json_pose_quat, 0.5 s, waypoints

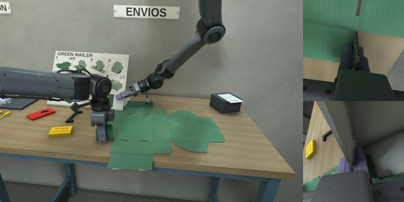R 433 -98 64, 21 89 -41, 77 -41 -49, 8. L 158 29 19, 3 -1 -100, -91 41 -3, 8. Base. Camera -491 109 435, 85 -36 -38, -38 -92 3
{"right": {"position": [0.433, -0.098, 0.064], "rotation": [0.444, -0.777, -0.317, -0.314], "gripper": 0.008}, "left": {"position": [0.158, 0.029, 0.019], "rotation": [0.008, -0.543, 0.840, -0.014], "gripper": 0.008}, "base": [0.000, 0.000, 0.000]}

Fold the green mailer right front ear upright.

{"right": {"position": [0.443, -0.105, 0.066], "rotation": [0.434, -0.775, -0.317, -0.332], "gripper": 0.000}, "left": {"position": [0.141, 0.015, 0.017], "rotation": [0.001, -0.560, 0.829, -0.001], "gripper": 0.000}}
